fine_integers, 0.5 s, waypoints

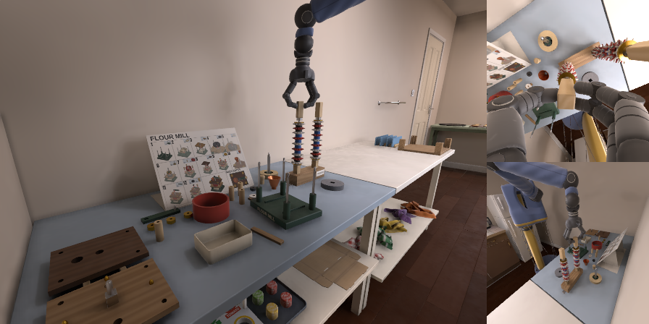R 149 -942 358, 0 0 -100, -100 7 0, 21, tips 0 -24 158, 15 19 160, -15 19 160. Base. Camera 608 9 376, -19 -95 -25, -98 20 -1
14882,-94158,35759,-21377,22952,25,2056,0,-2443,15826,1517,1850,15988,-1517,1874,15976,0,0,0

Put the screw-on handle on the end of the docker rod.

15076,-93955,35507,-8125,30349,37,621,0,-1741,15569,1517,1225,15772,-1517,1384,15799,4,-2,5
